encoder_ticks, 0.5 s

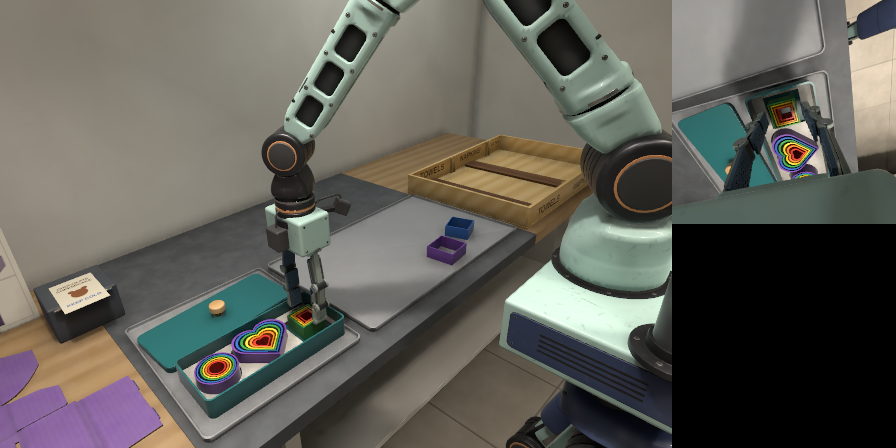R joints -32 33 1 111 -1 36 126, 415 248 62, 0 -1 -100, -100 3 0, 59. Torso joints 400. Base. Camera -110 632 535, 67 -60 -44, -68 -73 -6
1685,2428,2061,3309,2031,2457,3478,59,400,0,0,2048

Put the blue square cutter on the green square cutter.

1846,2329,2080,3406,2029,2463,3300,68,401,0,0,2048
